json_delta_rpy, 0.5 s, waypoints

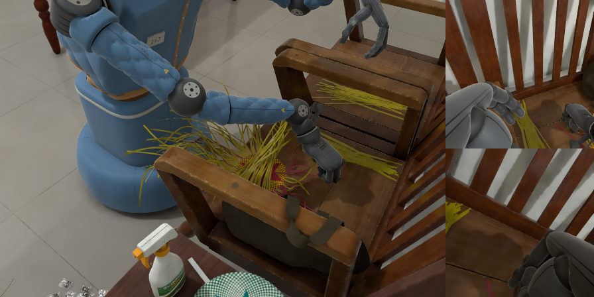R 778 43 30, 13 6 -99, 97 -20 11, 0, tips 23 43 81, 23 47 124, 6 44 75, -13 40 66. L 691 252 320, -19 -52 -83, -96 -6 26, 60, tips 17 -9 124, 27 -85 125, 6 -85 125, -16 -85 121. Camera 991 -699 859, -45 55 -71, 78 63 0

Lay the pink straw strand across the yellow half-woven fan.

{"right": {"position": {"x": 8.2, "y": 3.4, "z": -2.4}, "rotation": {"roll": 0.6, "pitch": -1.3, "yaw": 0.0}, "thumb": {"thumb_x": 0.1, "thumb_y": 0.7, "thumb_z": 0.0}, "index": {"index_x": 0.0, "index_y": 1.0, "index_z": 0.0}, "middle": {"middle_x": 0.0, "middle_y": -0.2, "middle_z": 0.2}, "ring": {"ring_x": 0.2, "ring_y": 0.0, "ring_z": -0.1}}, "left": {"position": {"x": -0.3, "y": -0.3, "z": -0.2}, "rotation": {"roll": 0.1, "pitch": -0.1, "yaw": 0.4}, "thumb": {"thumb_x": 0.1, "thumb_y": -0.1, "thumb_z": 0.4}, "index": {"index_x": 0.3, "index_y": 0.1, "index_z": 0.0}, "middle": {"middle_x": 0.0, "middle_y": 0.1, "middle_z": 0.0}, "ring": {"ring_x": -0.3, "ring_y": -0.3, "ring_z": 0.0}}}
